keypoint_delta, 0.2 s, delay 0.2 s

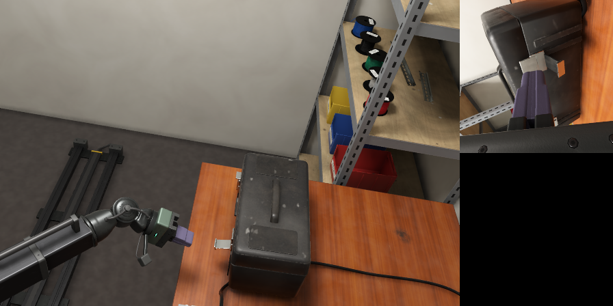R 30 1050 754, 93 36 -9, -36 93 4, 0. Camera 1210, 9 69 72, 99 -13 0

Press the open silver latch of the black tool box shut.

R499542500503492500501501500
